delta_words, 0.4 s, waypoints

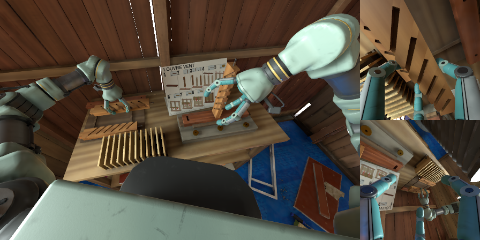R 130 289 274, -56 82 9, -76 -47 -45, 103, tips 0 -63 147, 50 29 147, -50 29 147. L -334 498 465, -1 100 0, -20 -1 98, 71, tips 0 45 149, 35 -25 148, -35 -25 148. Base. Camera 628, 0 80 61, 100 0 0

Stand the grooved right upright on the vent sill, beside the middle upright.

R right 6 down 1 away 6 tipaway 20 ccw 15 tipleft 20 open 3t500502499i503502499m497502499 L right 92 up 53 near 50 tipnear 1 cw 2 tipright 8 close 15t500477496i494514498m505513498 B500500500
